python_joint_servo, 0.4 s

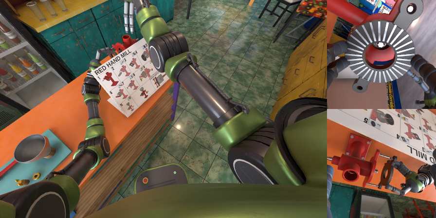R joints -17 82 44 -18 -96 -148, 780 -28 351, -9 9 -99, -93 35 11, 126, tips 0 -75 146, 12 74 147, -12 74 147. L joints 6 27 69 137 -44 88, 801 131 171, 65 -76 0, 32 28 91, 81, tips 0 48 145, 12 -50 146, -12 -50 146. Torso joints 544. Base. Camera 102 -14 673, 49 -12 -87, -23 -97 0
right.servo_j([-0.293, 1.437, 0.760, -0.307, -1.679, -2.580])
right.gripper.move(0.126)
right.move_thumb(0.000, -0.075, 0.146)
right.move_index(0.012, 0.074, 0.147)
right.move_middle(-0.012, 0.074, 0.147)
left.servo_j([0.107, 0.479, 1.197, 2.398, -0.773, 1.528])
left.gripper.move(0.081)
left.move_thumb(0.000, 0.048, 0.145)
left.move_index(0.012, -0.050, 0.146)
left.move_middle(-0.012, -0.050, 0.146)
torso.move(0.544)
base.move(0.000, 0.000, 0.000)

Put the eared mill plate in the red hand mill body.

right.servo_j([-0.293, 1.436, 0.762, -0.306, -1.680, -2.581])
left.servo_j([0.100, 0.489, 1.201, 2.373, -0.757, 1.539])
left.gripper.move(0.066)
left.move_thumb(0.000, -0.005, 0.127)
left.move_index(0.012, -0.004, 0.136)
left.move_middle(-0.012, -0.004, 0.136)
